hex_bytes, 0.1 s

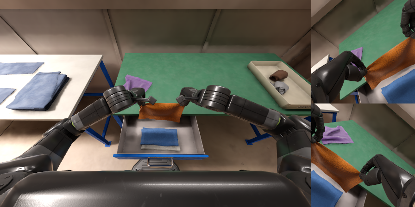R 134 441 313, -13 99 6, -12 -7 99, 0, tips 16 43 122, 16 59 125, 4 57 125, -12 52 122, -27 54 110. L -65 443 313, 12 99 6, -13 8 -99, 0, tips 18 -44 122, 16 -59 126, 4 -57 125, -13 -51 122, -28 -53 109. Base. Head 0 54. Camera 1416, 0 82 58, 100 0 0

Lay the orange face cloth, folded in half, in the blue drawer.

7FE827813800800800FEE8008008008008008008008008008008008008008008007F77D6813800800800FFF800800800800800800800800800800800800800800800805800800800800
